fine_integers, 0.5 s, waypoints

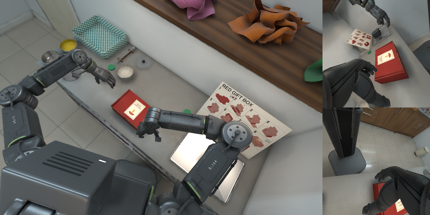R 336 -67 191, 16 -39 -91, -34 84 -42, 70, tips 12 -2 104, 20 80 105, 5 81 105, -8 34 56, -18 33 50. L 530 258 194, 0 0 -100, -3 100 0, 70, tips 13 2 104, 18 -81 105, 3 -80 105, -10 -81 102, -23 -82 89. Base. Camera 146 -116 967, 41 4 -91, 28 -96 8
33594,-6708,19125,-5750,29335,-6439,7028,1233,-235,10405,1999,8036,10526,519,8070,10524,-801,3378,5566,-1760,3260,5003,52967,25806,19383,-510,31398,27,7046,1258,236,10430,1797,-8102,10491,335,-8039,10516,-1022,-8137,10231,-2335,-8163,8909,0,0,0

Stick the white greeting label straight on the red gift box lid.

done
